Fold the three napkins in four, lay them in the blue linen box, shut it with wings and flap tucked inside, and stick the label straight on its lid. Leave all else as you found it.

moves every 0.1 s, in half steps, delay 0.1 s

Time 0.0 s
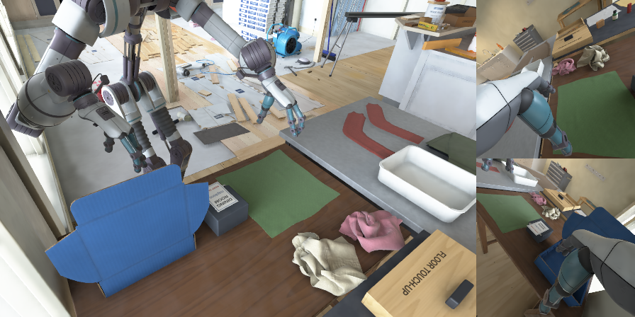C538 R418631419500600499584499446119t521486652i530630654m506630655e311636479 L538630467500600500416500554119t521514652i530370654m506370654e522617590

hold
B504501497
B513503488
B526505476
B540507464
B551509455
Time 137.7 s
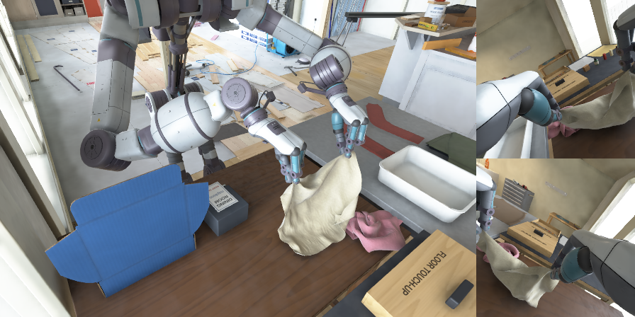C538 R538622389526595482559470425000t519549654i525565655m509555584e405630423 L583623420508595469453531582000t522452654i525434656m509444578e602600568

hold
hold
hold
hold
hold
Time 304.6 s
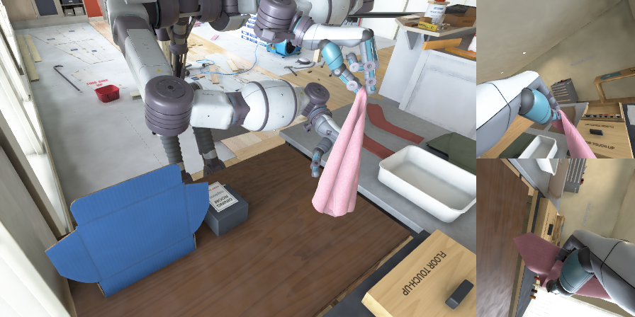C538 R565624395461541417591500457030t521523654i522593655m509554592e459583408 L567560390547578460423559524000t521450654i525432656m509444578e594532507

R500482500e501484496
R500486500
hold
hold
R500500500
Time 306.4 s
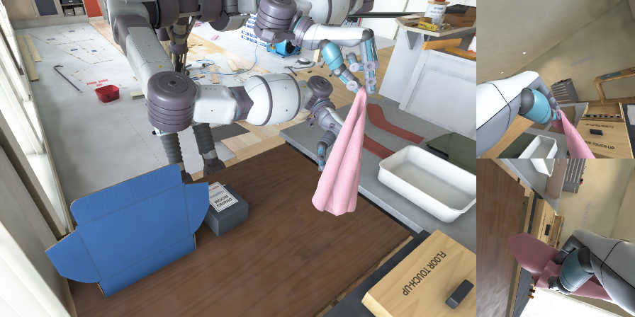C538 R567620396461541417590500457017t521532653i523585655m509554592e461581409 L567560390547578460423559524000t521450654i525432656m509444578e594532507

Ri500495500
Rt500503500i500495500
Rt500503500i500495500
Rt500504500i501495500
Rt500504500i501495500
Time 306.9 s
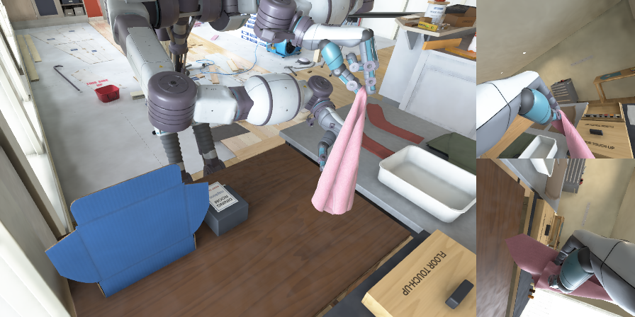C538 R567620397461541417590500457009t521536653i523577655m509554592e461581409 L567560390547578460423559524000t521450654i525432656m509444578e594532507

Rt500504500i501495500
Rt500504500i501495500
Rt500504500i501495500
Rt499504500i500495500
Rt500504500i500495500
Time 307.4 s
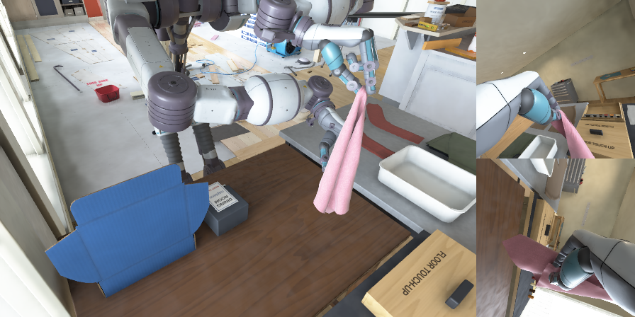C538 R567620397461541417590500457000t522542653i525570655m509554592e461581409 L567560390547578460423559524000t521450654i525432656m509444578e594532507

Rt500504500i500495499
Rt500504500i501494499
Rt500504500
Rt500506500
Rt500506500
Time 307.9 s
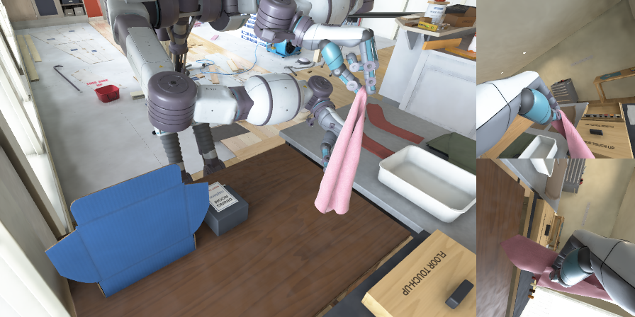C538 R567620397461541417590500457000t521546654i525566655m509554592e461581409 L567560390547578460423559524000t521450654i525432656m509444578e594532507

Rt500505499
Rt501509497i501491497m500500497
Rt501512496i502487496m500499496
hold
Rm500500496
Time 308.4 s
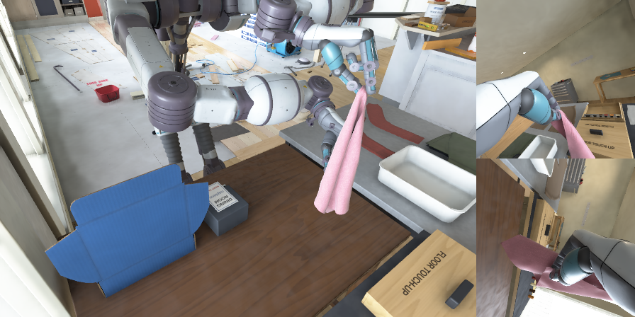C538 R567620397461541417590500457000t521547654i525565655m509554589e461581409 L567560390547578460423559524000t521450654i525432656m509444578e594532507

Rm500500496
Rm500500496
Rm500500496
R500500502500498500500m500500496 L500500500500502500500
R492500508502492500500m500500496 L504502501500508500500
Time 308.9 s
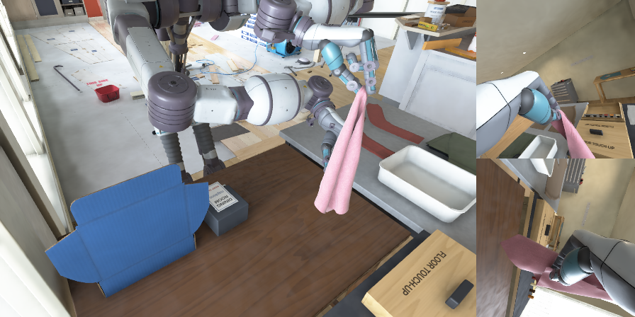C538 R567620397461541417590500457000t521546654i525565655m509554583e461581409 L567560390547578460423559524000t521450654i525432656m509444578e594532507

R484498515504486501500m500501497 L509502504500514500500
R480496518506484501500m500501498 L513504507500516500500
R482496518506484501500m500502498 L511502507500518500500
R482496518506484501500 L511504507502518500500e522498540
R480496518506484501500t501513496 L511504505502518500500e521498542
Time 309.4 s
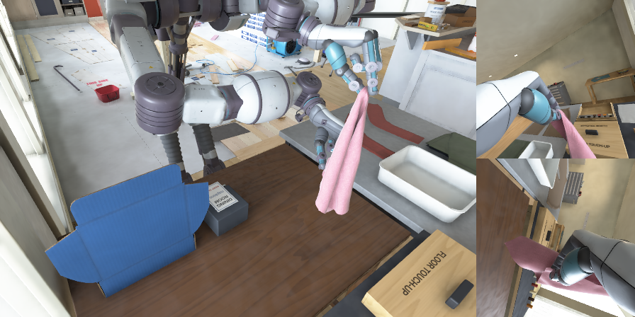C538 R564620400471543415595502469000t521546654i525565655m509555579e455580405 L569561391542578455427559534000t521450654i525432656m509444578e598533514

R480496516508482502500 L511506505502520502500e521498544
R478496516508482502500 L509504504500520502500e521504544
R478498516508482502500 L511506507502520500500
R480494516506482501500e461486483 L511504507502520500500
R480494514506482501500 L511504507500520500500
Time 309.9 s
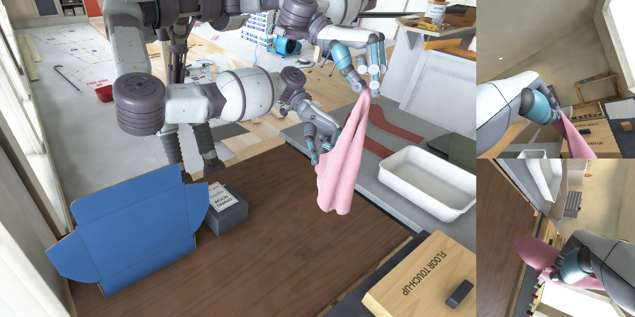C538 R559619405484548414599505484000t521546654i525565655m509556579e444579401 L571562392534579450433558546000t521450654i525432656m509444578e603533524

R480494514508480502500 L511506507500520500500
R479496514508480502500 L511508507502522500500
R479492512507480504500 L511504507502522502500
R479494510507482506500 L511506507502520502500
R482492508508482508500 L511506507502518502500
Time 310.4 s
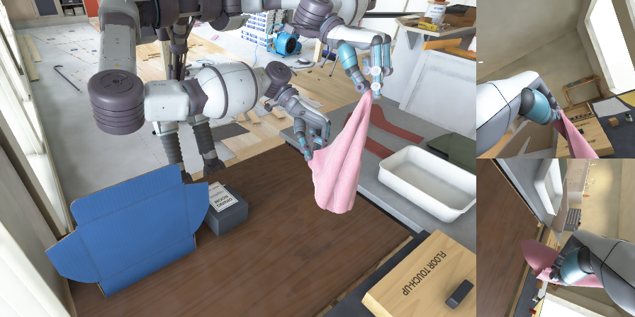C538 R555618408497553415600508502000t521546654i525565655m509556579e433576397 L573563393525580446442557558000t521450654i525432656m509444578e608535535

R483494511510482508500 L511506507504518501500e510498537
R482494508510482510500 L513506507504518501500e510496539
R482494508510480510500 L511506507504520501500e510498539
R482492506510480510500 L511508507503520503500e510500539
R484492507510480510500 L511508507503520503500
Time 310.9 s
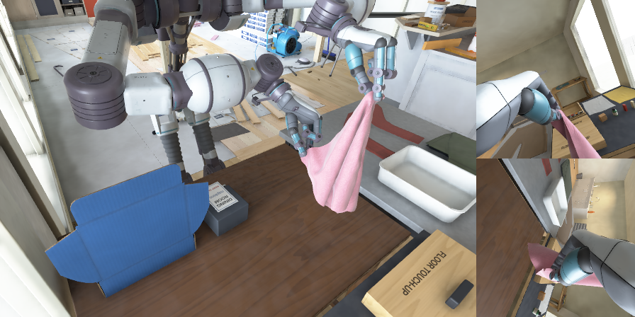C538 R551616411507559420597515519000t521546654i525565655m509556579e424571395 L575565395516582445452555568000t521450654i525432656m509444578e610536544

R485490505510480510500 L511506507502520500500
R483492504512480511500e467466491 L510508508504518501500
R481490502512482511500 L510510508504518501500
R481490502510482510500 L509508506503520503500
R481490502510480510500 L509508506503520503500
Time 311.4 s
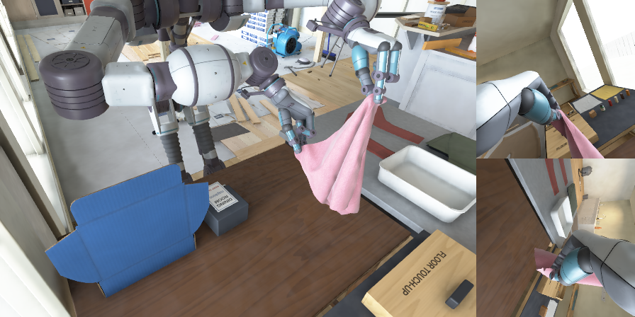C538 R547615413514566427591521536000t521546654i525565655m509556579e416564392 L577567397506584446463552577000t521450654i525432656m509444578e612536552

R483490504510480510500 L509508506503520503500
R481488504510480510500 L509510506504518501500
R480488506510482510500 L507514506504518501500e500482518
R479488503510482510500 L505514505504518501500e499482514
R479486503510482512500 L505512505504518501500
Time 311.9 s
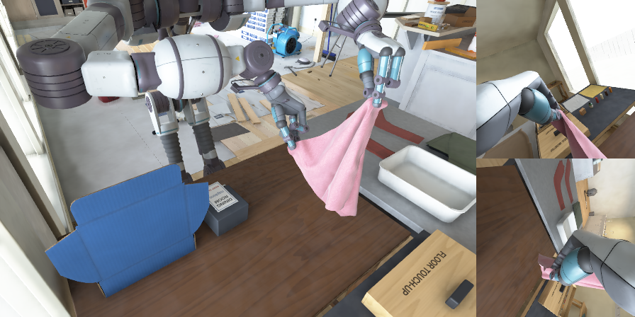C538 R542612414520573435581525553000t521546654i525565655m509556579e409557392 L579570398497586448476549584000t521450654i525432656m509444578e613534557

R478488505509482514500 L505516505506518501500
R478484505509484514500 L505520505506516499500
R479480503509486514500 L505518505506516499500
R477480503507486514500 L501524506506516499500
R476478505507486514500 L501524506506514499500
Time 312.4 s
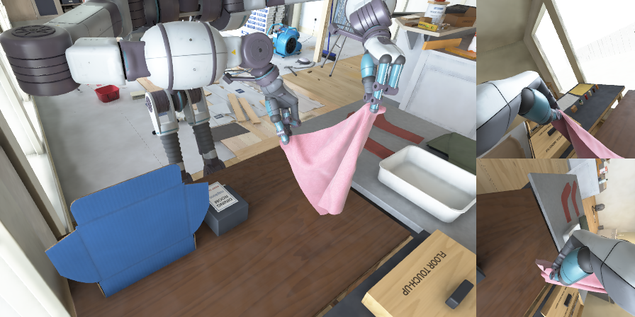C538 R537609416520580443569529566000t521546654i525565655m509556579e405551391 L580575400490588454489545588000t521450654i525432656m509444578e612530559

R474478505507486514500 L501528506506514499500e495470497
R474476505507486514500 L500528508506514499500e494470492
R475474503507486514500 L500528508506514499500e495482493
R475472503505488513500 L498530508506514499500e498496491
R474474505505488513500 L496532507506514499500
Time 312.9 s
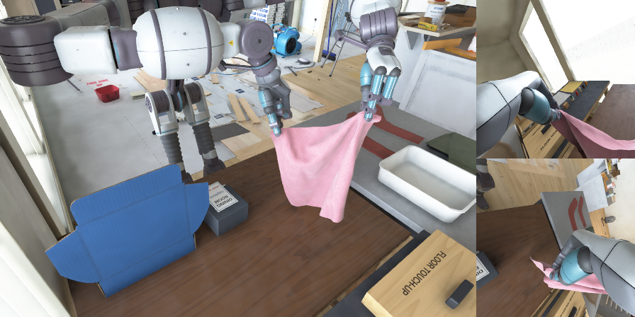C538 R530603418517585450557533576000t521546654i525565655m509556579e402546391 L580582402485590459500541591000t521450654i525432656m509444578e611524558

R474474505505488513500 L496536507506512499500
R475474503507488514500 L498534508506512499500
R475472503507488514500e498478502 L498534508506512499500
R475472503506488512500 L496534507506514499500
R477472503504488511500 L496530507506512499500
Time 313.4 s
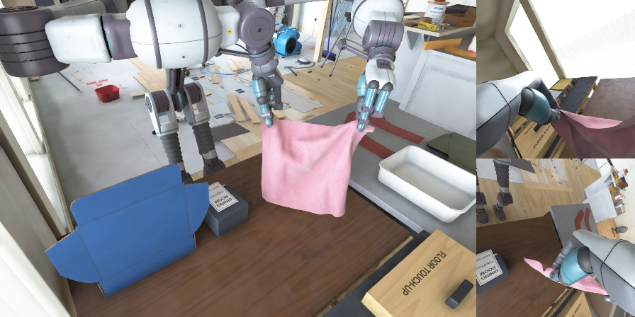C538 R523596419513589456545534583000t520546654i525565655m509556579e401542392 L579590404482592466511536593000t521450654i525432656m509444578e612529557

R485486503 L499520506504508501500
hold
hold
hold
hold
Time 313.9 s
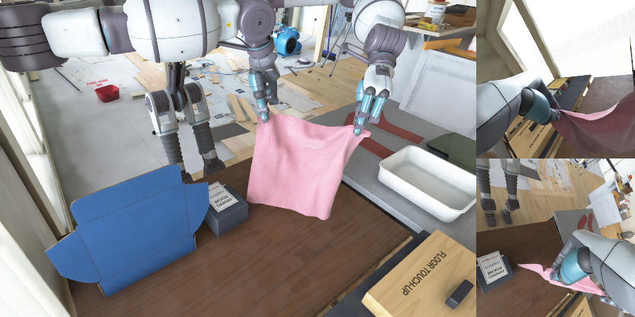C538 R521594419511590458540535585000t520546654i525565655m509556579e400539392 L578593405480593469515534593000t521450654i525432656m509444578e612535556

R500500500502500500500
hold
hold
hold
hold
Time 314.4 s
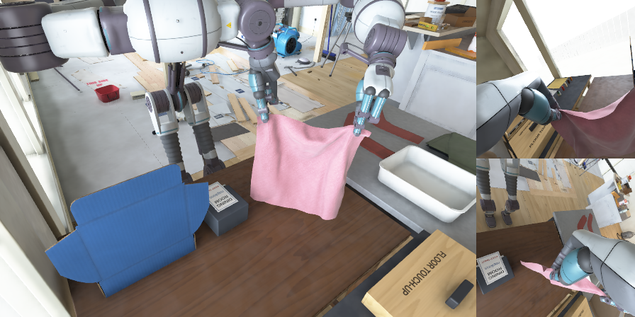C538 R521594420511590459540534585000t520546654i525565655m509556579e400540392 L578593405480593469515534593000t521450654i525432656m509444578e612535556

hold
hold
hold
hold
hold
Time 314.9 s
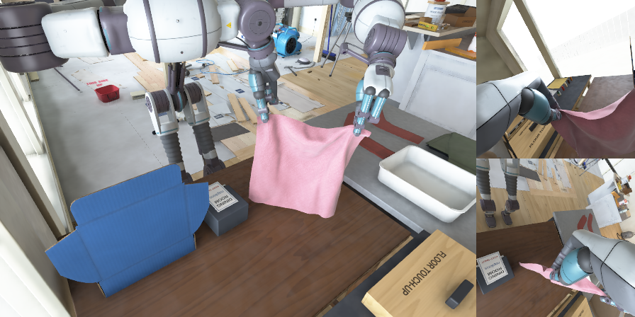C538 R521594420511590459540534585000t520546654i525565655m509556579e400540392 L578593405480593469515534593000t521450654i525432656m509444578e612535556

hold
hold
hold
hold
hold
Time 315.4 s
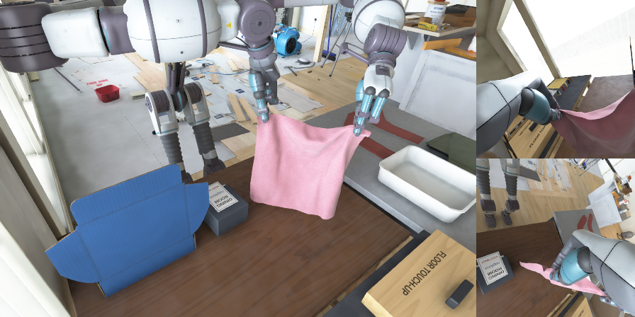C538 R521594420511590459540534585000t520546654i525565655m509556579e400540392 L578593405480593469515534593000t521450654i525432656m509444578e612535556

hold
hold
hold
R498500500501500504500 L502502498503500497500
R496502501503500507500 L505502497506502493500
R496504499504500509500 L507502495508502492500
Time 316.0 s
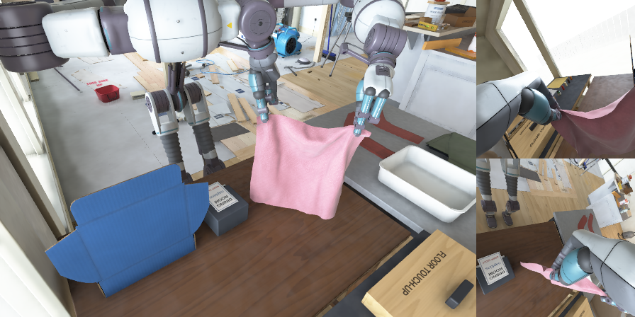C538 R520594420509591459539534585000t520546654i525565655m509556579e401539392 L579594405482594470516533593000t521450654i525432656m509444578e612534556

R498506500504500509500 L507504495510502490500
R498504500504500509500 L507504495510502490500
R498502502504502509500 L505502495508502492500
L503500497505502495500
hold
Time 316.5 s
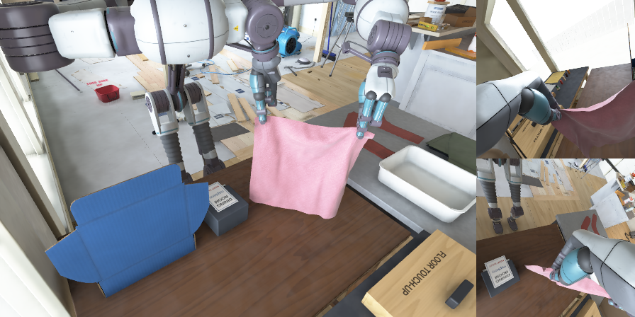C538 R519595420502593463537534586000t520546654i525565655m509556579e404539392 L580595404488597477520525595000t521450654i525432656m509444578e611531552

R500500500
hold
hold
hold
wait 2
R500508510500498502500 L506508512498500500500e502498511
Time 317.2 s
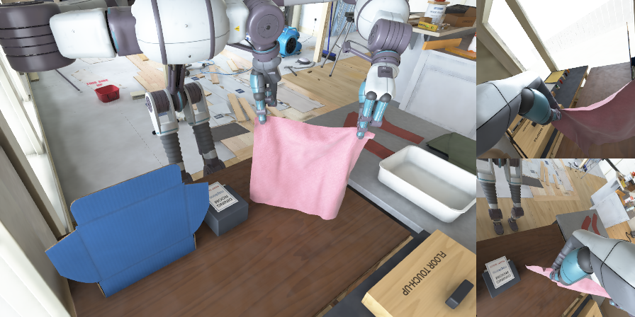C538 R519595420502593463537534586000t520546654i525565655m509556579e404539392 L581595404489597478520524595000t521450654i525432656m509444578e611531551

R501516521497496503500 L509518523496498501500
R502522529497496505500 L512524529
R504522530497496505500 L510522529495498503500
R506524530497498503500e520498500 L512524529
R505528532 L509528531
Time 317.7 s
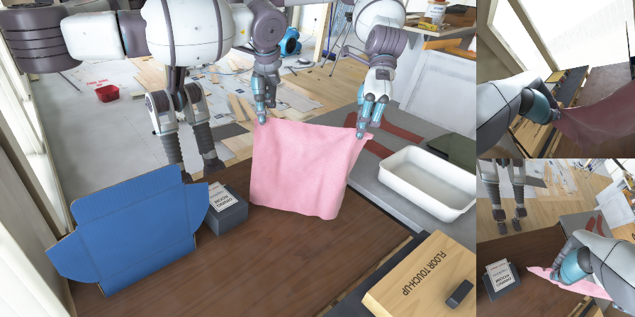C538 R520599425500592461534537587000t520547654i525565655m509556579e408540392 L583599409488596474518527594000t521450654i525432656m509444578e612532557

R505526532 L508528530
R505530532 L507530534
R509532535500498500500 L506534536
R510534539 L508534539e503510533
R509534541 L510534539
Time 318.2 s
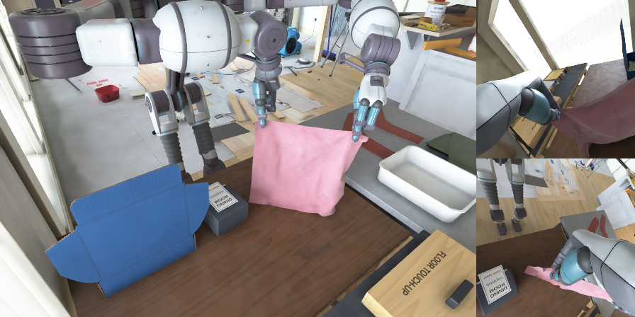C538 R521606433500592460533538587000t520547654i525565655m509556579e413542392 L585606417488596474518528594000t521450654i525432656m509444578e613537565

R509534541502500498500 L511534541
R509536541504500499500 L509536543502500500500
R509536543504500499500e522516501 L511536543502500498500
R511534543505500497500 L509536543504500499500
R511534543505500497500 L511536543
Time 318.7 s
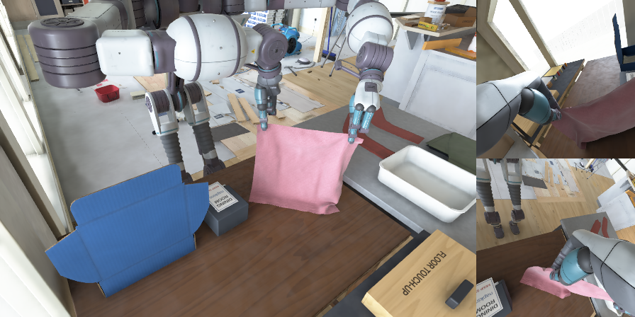C538 R524615444500592462533536587000t520547654i525565655m509556579e419547392 L588615428488596475518527595000t521450654i525432656m509444578e614540574

R509534543507500497500 L511534543
R509534543 L511534543502500500500e498510534
R509532541505500497500 L509534541504502501500
R510532539505500497500 L510532539504502499500
R509530535507500497500 L508532537504500499500
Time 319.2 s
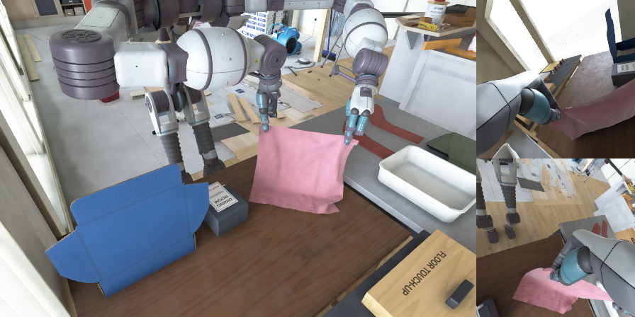C538 R527624455502594466534531589000t520547654i525565655m509556579e425552392 L590624439488597477519525595000t521450654i525432656m509444578e614544582

R507530534506500499500e518518504 L509530535506500499500
R507528534504500499500 L507528532506500499500
R507526532505500497500 L508526530506500499500
R508526530505500497500 L506526530504500499500
R506524526505500497500 L506524528504500499500
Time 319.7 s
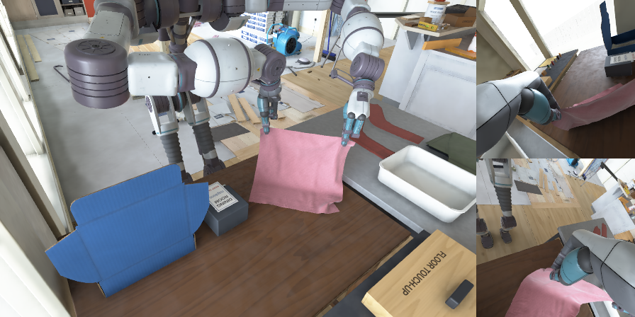C538 R529631463504595470535527590000t520546654i525565655m509556579e429558393 L592631447489598482519520596000t521450654i525432656m509444578e613546588

R505522526504500499500 L506524526504500499500
R505520524504500499500 L507520524504500499500
R505514515 L505512515
hold
R500500500
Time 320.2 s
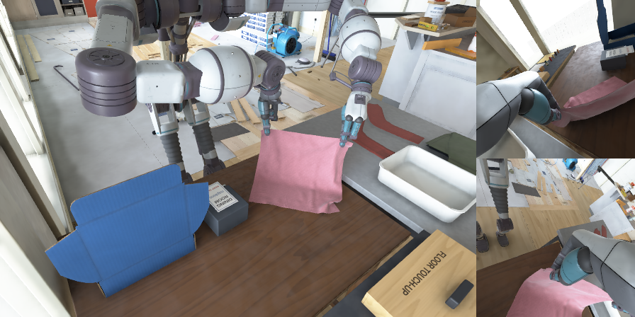C538 R531636469504596473535524591000t520546654i525565655m509556579e432563395 L594636453490598484519518597000t521450654i525432656m509444578e613548592

R498500500
hold
hold
hold
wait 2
R497500505 L497502505502500500500
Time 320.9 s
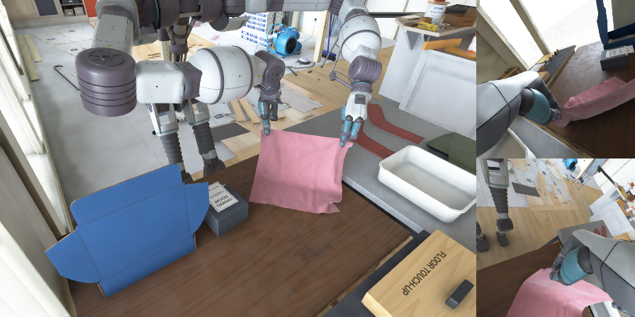C538 R530636469504596473535524591000t520546654i525565655m509556579e432563395 L594636453490598484519517597000t521450654i525432656m509444578e613548592

R495502513502500498500 L495504513
R491502523504500499500 L491504523504500501500e497492514
R490504526504500499500 L490504526504500501500
R487502532505500497500 L487502530506500501500
R486508536507500497500 L486508536508500502500
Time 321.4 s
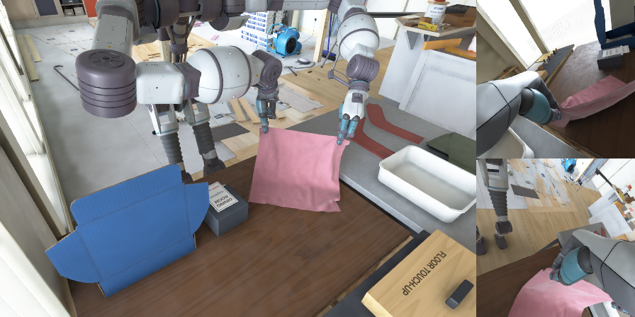C538 R529636473505597475535522591000t520546654i525565655m509556579e432564395 L592636457489599486519515597000t521450654i525432656m509444578e612547594

R485506538507500497500 L487506538508500500500
R486504536507500497500e500510500 L488504536508500500500
R486504534507500497500 L488504534508500502500
R488504528506500499500 L490504528506500501500
R491502523504500499500 L491502523504502501500e497492516
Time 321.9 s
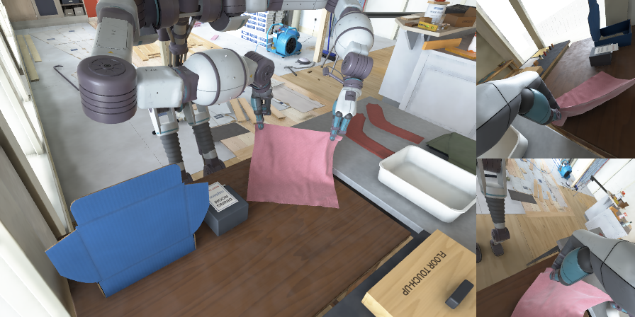C538 R525638482508598480535516592000t520546654i525565655m509556579e431567395 L589638466489599493519509598000t521450654i525432656m509444578e611547601

R494502519504500499500 L492504519504502501500
R495502511
hold
R500500500
L500500500
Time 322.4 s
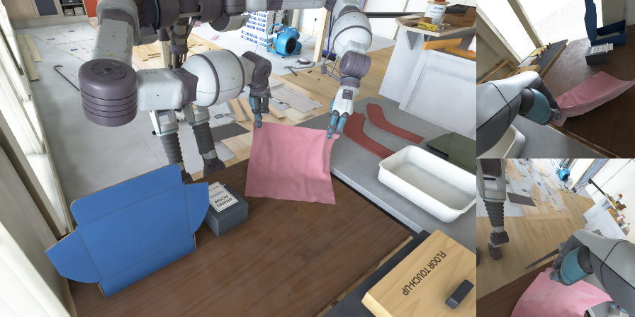C538 R524638485508598482536514592000t520546654i525565655m509556579e431569395 L588638469488599495519507598000t521450654i525432656m509444578e610547603

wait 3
R500500498 L500500498500498500500
R499500487 L499500494500496500500
R497502475498498500500 L499500487502494498500
R495502466 L498500483502494498500
R496504464498496502500 L499502479500492498500
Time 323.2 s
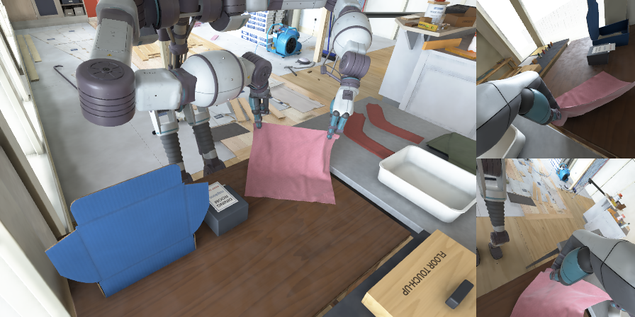C538 R524638483508598482535514592000t520546654i525565655m509556579e429569395 L588639469489599495517507598000t521450654i525432656m509444578e611546602

R496504464498496502500 L499504479500492498500
R498506465 L499506479500492498500
R498506463498498500500 L499506477503492497500
R497508460498496502500e478492497 L497508475503490497500
R495508458498496502500e478490497 L496508470503490497500
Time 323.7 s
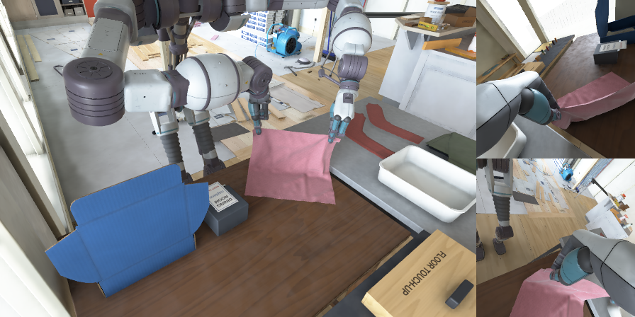C538 R523639474508598481533516593000t520546654i525565655m509556579e424568394 L587640463490599496511505599000t521450654i525432656m509444578e612545596

R496510456498496502500e478492497 L497508469500490498500
R495516458498496502500e479500495 L497514467502490498500
R496514456 L498512465502492498500
R496516454498498502500 L497516460503496497500
R496520454 L497520458504498499500
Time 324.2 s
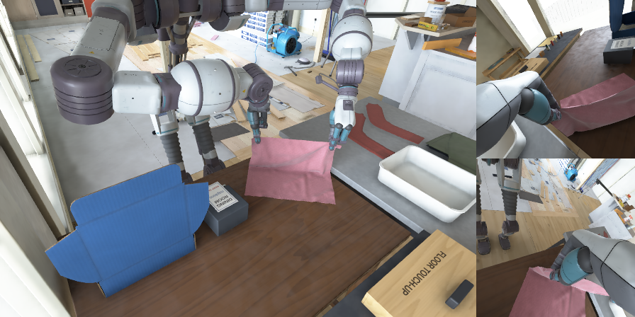C538 R522642463508598479529518594000t520546654i525565655m509556579e418567393 L586642455492600498502503600000t521450654i525432656m509444578e613545586

R496526456496500501500 L496526454506498499500
R496530456 L496530454506500499500
R497530458496500499500 L494532454504500499500
R497532460496500499500 L496530456504500499500e500504436
R496530464e488504499 L497530460504500499500e497502440
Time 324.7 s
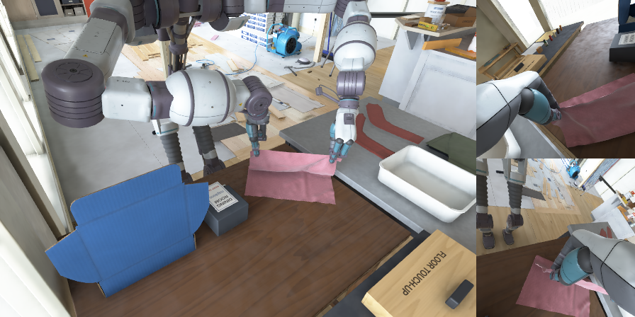C538 R520649452507597477529520594000t520546654i525565655m509556579e413569393 L585649444493600502501498600000t521450654i525432656m509444578e614547571

R495530466 L498530465504500499500
R497530469 L497530469504500499500
R496532472 L496530470504500499500
R498528473 L498528473504500501500
R497526475 L497528475504500501500
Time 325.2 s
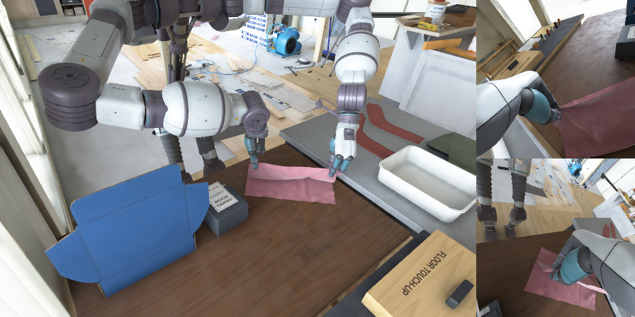C538 R519657444507597476529521593000t520546654i525565655m509556579e410572394 L584656436493600507501494600000t521450654i525432656m509444578e613549557

R497528479 L499528477
R498528481 L499526477502500498500
R498526481 L499526479504500499500
R498524481 L498526481e493506466
R498516489 L498516489
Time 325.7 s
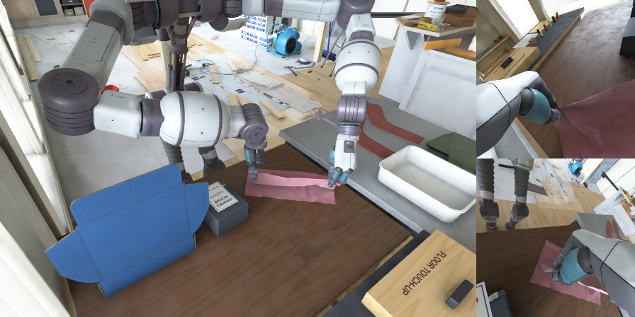C538 R519663438507597476529521593000t520546654i525565655m509556579e409575394 L584663430493599510502490599000t521450654i525432656m509444578e612552548

hold
hold
L500500502
R500500500
hold
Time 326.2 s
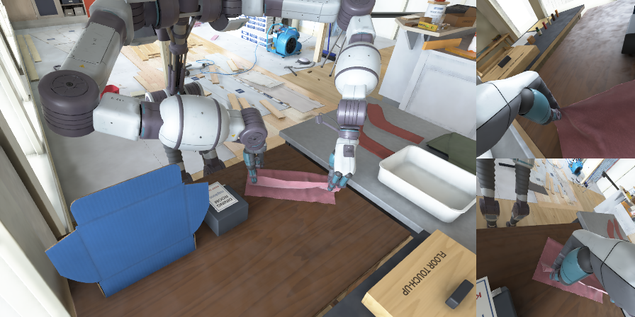C538 R519665437507597476529521593000t520546654i525565655m509556579e408576394 L584665429493599510501490599000t521450654i525432656m509444578e611552546

L500500498
R500500498
R500500498
hold
hold
R498508498e502496500 L500508498502500500500
